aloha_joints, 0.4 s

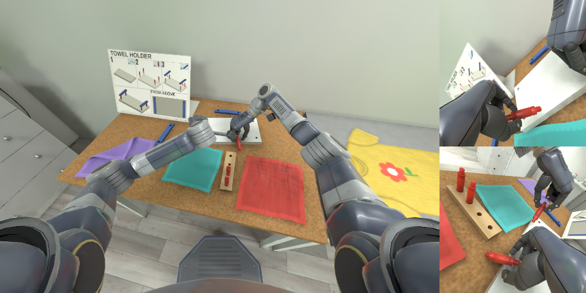R joints 14 72 -62 34 95 -92 -84, 576 -89 839, -10 -1 -99, -22 98 2, 18, tips 15 24 125, 15 70 126, 6 44 74, -10 40 66, -21 39 59. L joints 22 57 -77 99 5 -93 56, 561 88 894, 25 24 -94, -96 -2 -26, 5, tips 15 -32 124, 16 -60 125, 6 -44 66, -10 -42 59, -21 -40 54. Torso joints 519. Base. Head 0 52. Camera 110 0 1373, 62 0 -79, 0 -100 0
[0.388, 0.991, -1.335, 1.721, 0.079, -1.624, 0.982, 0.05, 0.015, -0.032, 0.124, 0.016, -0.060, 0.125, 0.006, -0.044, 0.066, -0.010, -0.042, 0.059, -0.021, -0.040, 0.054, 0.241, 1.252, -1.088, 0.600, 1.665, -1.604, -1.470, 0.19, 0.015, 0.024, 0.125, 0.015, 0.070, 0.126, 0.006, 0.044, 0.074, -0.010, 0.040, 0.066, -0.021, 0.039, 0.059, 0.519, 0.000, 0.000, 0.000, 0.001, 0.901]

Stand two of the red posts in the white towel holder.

[0.384, 1.082, -1.443, 1.682, 0.081, -1.597, 0.805, 0.00, 0.015, -0.037, 0.122, 0.017, -0.054, 0.124, 0.006, -0.044, 0.066, -0.010, -0.042, 0.059, -0.021, -0.040, 0.054, 0.241, 1.252, -1.088, 0.600, 1.665, -1.605, -1.470, 0.20, 0.015, 0.024, 0.125, 0.015, 0.070, 0.126, 0.006, 0.044, 0.074, -0.010, 0.040, 0.067, -0.021, 0.039, 0.059, 0.519, 0.000, 0.000, 0.000, 0.001, 0.901]
